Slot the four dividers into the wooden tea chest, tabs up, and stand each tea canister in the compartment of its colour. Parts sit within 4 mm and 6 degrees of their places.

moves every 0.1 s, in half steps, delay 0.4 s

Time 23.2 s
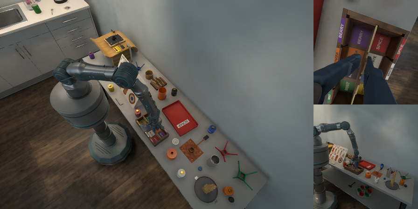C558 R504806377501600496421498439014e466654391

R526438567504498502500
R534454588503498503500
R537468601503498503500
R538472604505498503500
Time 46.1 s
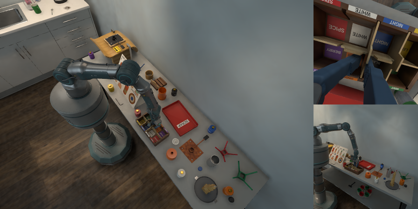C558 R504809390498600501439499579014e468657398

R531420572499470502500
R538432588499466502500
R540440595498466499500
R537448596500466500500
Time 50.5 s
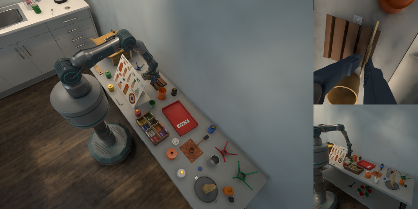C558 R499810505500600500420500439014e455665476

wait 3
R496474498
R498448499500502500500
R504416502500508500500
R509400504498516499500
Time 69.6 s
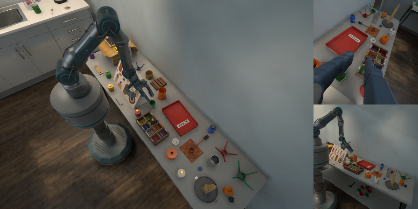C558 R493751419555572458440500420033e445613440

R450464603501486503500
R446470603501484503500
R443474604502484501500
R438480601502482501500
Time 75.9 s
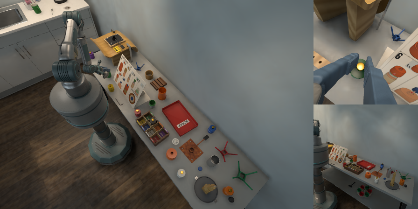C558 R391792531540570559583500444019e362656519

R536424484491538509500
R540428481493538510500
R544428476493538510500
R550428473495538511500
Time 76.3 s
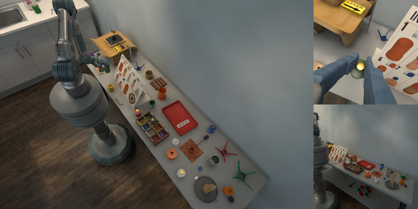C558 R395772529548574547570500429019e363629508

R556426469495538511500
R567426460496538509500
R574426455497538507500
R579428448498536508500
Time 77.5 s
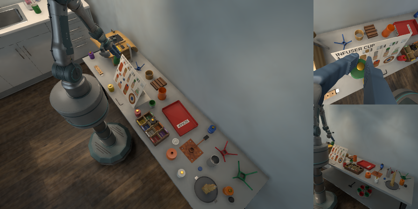C558 R433729506548588500500500400019e386589463

R579474411498520499500
R576480407497520497500
R575484405498518495500
R571492403496518494500
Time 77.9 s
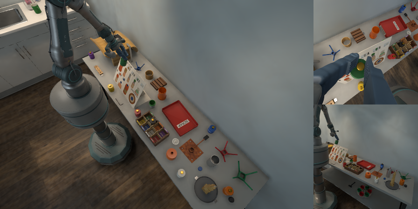C558 R449721490546589492482500402019e391585451

R570498400496518494500
R567508399496516494500
R562514399496514494500
R558524399494514493500
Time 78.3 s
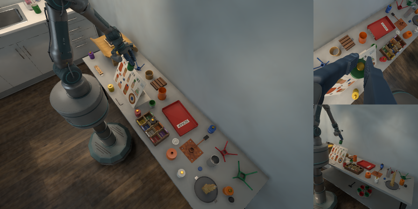C558 R465717472545588485468500405019e395584442

R553532399493514490500
R546542400493512490500
R538550403492508490500
R529560408492506488500
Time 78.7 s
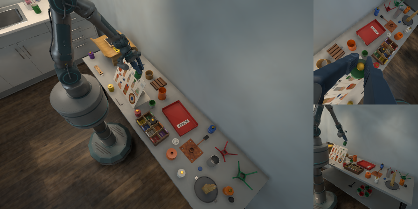C558 R479719451545587479458500409019e402585438

R522568413491506487500
R515578419491506485500
R508588426491504485500
R500598438491502485500
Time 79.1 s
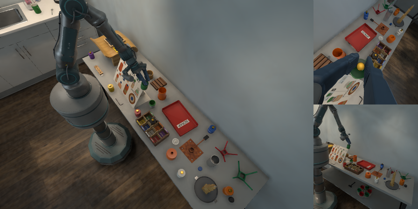C558 R490727431548583472450499413019e416590435

R496602447492500488500
R492606461493500490500
R489604471495502491500
R490586484
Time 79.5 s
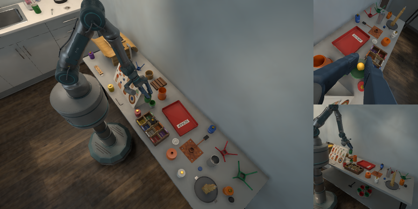C558 R494743414554576465447499415019e435602432

R492560494499502497500
R494528499
R496508500
hold
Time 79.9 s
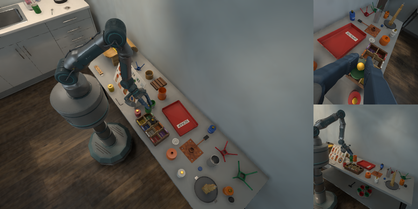C558 R494764404559570461446499416019e456624430

hold
hold
hold
hold
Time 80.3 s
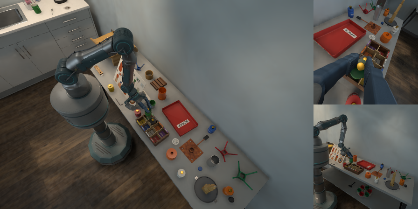C558 R493773404560569460445499417019e461633430

R495498502
hold
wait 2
R496516498
R498538499
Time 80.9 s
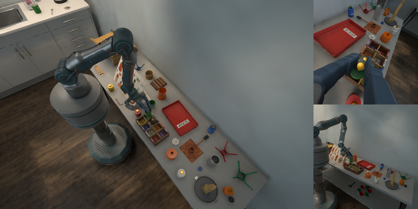C558 R493773404560570460445499417019e461633430

R498558499
R497564501
R496564500
R496558500
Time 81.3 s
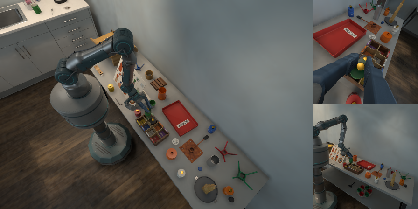C558 R493774404559570460445499417019e462635430

R496544498
R498528499
R497512501
hold
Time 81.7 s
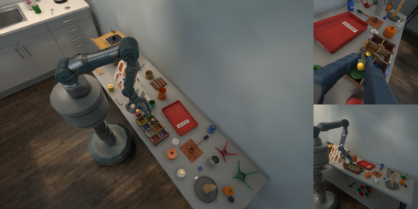C558 R493787404560569460445499417019e468649431

R496498500
hold
R496498498500500500510
hold
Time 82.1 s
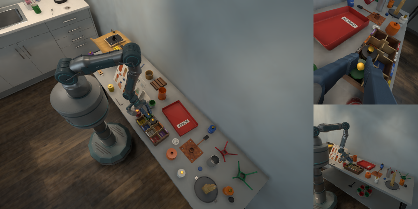C558 R493794404560569460445499417019e470656431

hold
hold
hold
hold
R494474499
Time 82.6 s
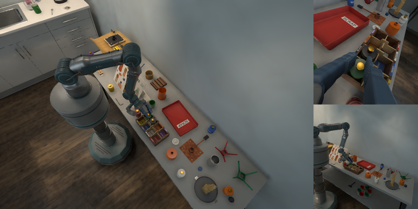C558 R493795404560570460445499417029e470656431

R493448501500500500503
R497418507500498500500
R501400516500496500500
R505392531500494500500
R508396545500492500500
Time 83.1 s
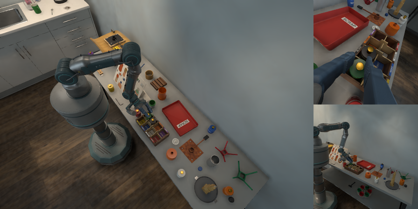C558 R492792404560570460445499416029e469655431

R509404561500490500500
R510410573500490500500
R506418582500490500500
R504424588502490501500
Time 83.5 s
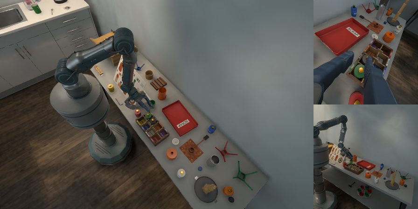C558 R493772409561570462448499415032e462635433

R497432593502488501500
R490438597502488501500
R482446600500486500500
R477452602500486500500
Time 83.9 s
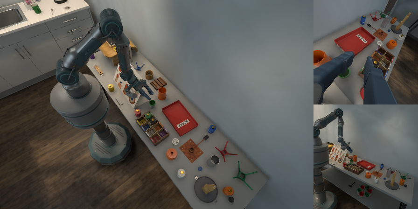C558 R495754424563570467454499411032e447616442

R467458604500486500500
R459464602503484499500
R449472600503484499500
R444478597502484501500
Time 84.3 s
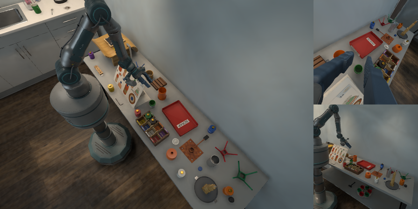C558 R493742445565570473463499407032e433605451

R438482597500484500500
R432486594500484500500
R427492592500484500500
R424496588502484501500
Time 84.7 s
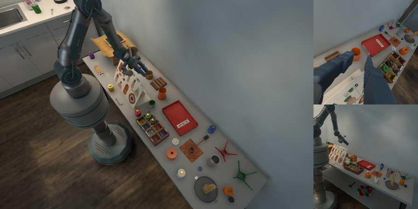C558 R485735466568570480473499404032e420600459

R420502582502484501500
R417504579501484498500
R414506577501484498500
R411510573500484500500
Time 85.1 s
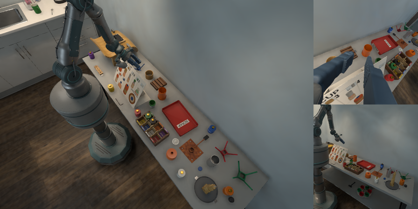C558 R471733486570570488484499401032e408598468

R411512569500484500500
R409516568502482501500
R408518565502482501500
R409518564500484500500
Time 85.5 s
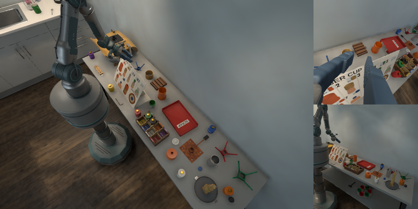C558 R453734503572570496495499400032e397599477

R407520563500484500500
R407522563502482501500
R407524558502482501500
R407524558500482500500
